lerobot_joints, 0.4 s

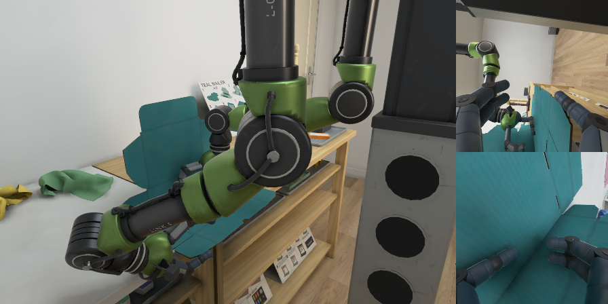R joints -22 -7 92 1 -84 -41, 432 -11 24, 31 59 -74, 33 67 67, 42, tips 0 -30 129, 12 29 131, -12 29 131. L joints 33 -11 76 29 -104 -143, 228 151 46, -31 -95 -3, 0 4 -100, 70, tips 0 44 144, 12 -43 145, -12 -43 145. Torso joints 757. Base. Camera -161 576 436, 58 -75 -32, -79 -61 -1
{"right_j1.pos": -21.9, "right_j2.pos": -6.8, "right_j3.pos": 92.1, "right_j4.pos": 1.0, "right_j5.pos": -83.5, "right_j6.pos": -41.3, "right_grip.pos": 33, "right_thumb_x.pos": 0.0, "right_thumb_y.pos": -29.8, "right_thumb_z.pos": 129.1, "right_index_x.pos": 11.5, "right_index_y.pos": 28.8, "right_index_z.pos": 130.6, "right_middle_x.pos": -11.5, "right_middle_y.pos": 29.2, "right_middle_z.pos": 130.9, "left_j1.pos": 32.6, "left_j2.pos": -11.0, "left_j3.pos": 75.9, "left_j4.pos": 28.6, "left_j5.pos": -104.0, "left_j6.pos": -143.2, "left_grip.pos": 56, "left_thumb_x.pos": 0.0, "left_thumb_y.pos": 44.2, "left_thumb_z.pos": 144.3, "left_index_x.pos": 11.5, "left_index_y.pos": -43.1, "left_index_z.pos": 145.4, "left_middle_x.pos": -11.5, "left_middle_y.pos": -43.1, "left_middle_z.pos": 145.4, "t1.pos": 756.8, "forward.pos": 0.0, "left.pos": 0.0, "turn_left.pos": 0.0}

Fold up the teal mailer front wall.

{"right_j1.pos": -21.2, "right_j2.pos": -6.6, "right_j3.pos": 90.1, "right_j4.pos": 2.0, "right_j5.pos": -81.6, "right_j6.pos": -41.2, "right_grip.pos": 47, "right_thumb_x.pos": 0.0, "right_thumb_y.pos": -50.1, "right_thumb_z.pos": 134.0, "right_index_x.pos": 11.5, "right_index_y.pos": 29.2, "right_index_z.pos": 130.5, "right_middle_x.pos": -11.5, "right_middle_y.pos": 29.0, "right_middle_z.pos": 130.8, "left_j1.pos": 32.0, "left_j2.pos": -10.0, "left_j3.pos": 75.3, "left_j4.pos": 28.7, "left_j5.pos": -104.0, "left_j6.pos": -143.2, "left_grip.pos": 55, "left_thumb_x.pos": 0.0, "left_thumb_y.pos": 44.1, "left_thumb_z.pos": 144.9, "left_index_x.pos": 11.5, "left_index_y.pos": -43.2, "left_index_z.pos": 145.3, "left_middle_x.pos": -11.5, "left_middle_y.pos": -43.2, "left_middle_z.pos": 145.3, "t1.pos": 755.9, "forward.pos": 0.0, "left.pos": -0.1, "turn_left.pos": 0.0}
